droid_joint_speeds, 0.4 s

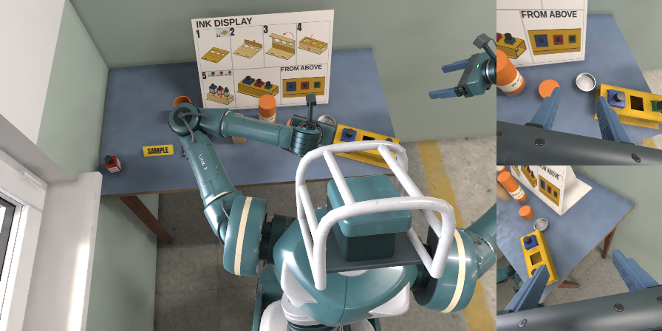R joints 78 45 -41 78 -82 94 -36, 563 -232 225, 25 62 -74, 93 -36 1, 90. L joints 95 39 -78 137 -122 95 85, 420 88 162, 70 -11 -70, -16 -99 -1, 49. Torso joints 246. Base. Camera -170 132 1094, 41 11 -90, 18 -98 -4

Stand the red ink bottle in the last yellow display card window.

[-0.01, 0.00, 0.00, 0.01, 0.00, -0.01, 0.00, 0.18, -0.08, 0.76, 0.08, 0.07, 0.03, -0.17, -0.27, 0.55, 0.003, 0.000, 0.000, 0.000]
